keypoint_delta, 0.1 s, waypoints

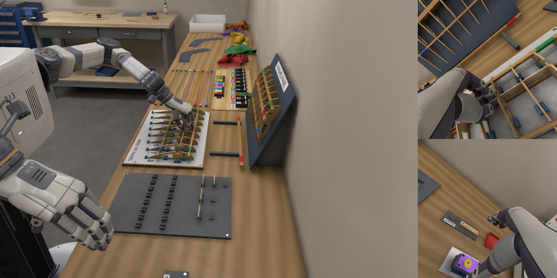R -218 383 327, 0 100 -1, 100 0 -7, 96, tips 15 -12 123, 21 106 124, 4 106 125, -13 107 122, -28 104 102. L -94 616 1040, 7 100 -3, -99 7 8, 0, tips 15 -41 124, 24 -54 125, 6 -54 125, -10 -43 56, -22 -42 51. Base. Camera 646, 0 54 84, 100 -1 0

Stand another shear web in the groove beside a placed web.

R501500500500499502500500502 L501501500491500500506499499t500505500i500494500m500494500r500500500l500500500 B500501500
